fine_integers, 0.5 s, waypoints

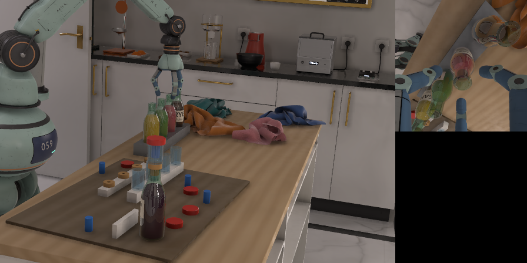R 367 415 182, 0 -1 -100, 99 13 0, 65, tips 0 -41 147, 34 20 146, -35 21 146. Base. Camera 1070 -1644 604, -26 93 -25, 96 29 6
36680,41466,18248,20700,23513,-54,6491,0,-4083,14672,3425,1960,14645,-3547,2071,14614,0,0,0

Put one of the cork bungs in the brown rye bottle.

38027,34675,20692,21513,22790,-8,7394,0,-4545,14640,3920,2307,14656,-3886,2225,14685,1,-2,-1
